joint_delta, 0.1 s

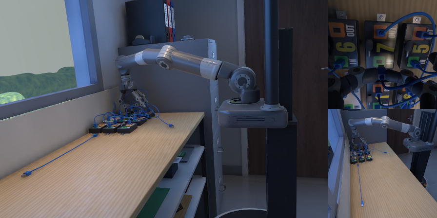R joints -1 66 -51 44 -102 -108 2, 749 -197 76, -10 1 -99, -99 -3 10, 9, tips 0 -18 158, 30 94 176, 0 14 160, -30 102 174. Torso joints 708. Base. Camera -11 1330 378, 33 -92 -19, -94 -32 -9

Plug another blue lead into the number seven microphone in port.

R496503497511500516487491t500524484i500500500m500463472r500507495 B500500500
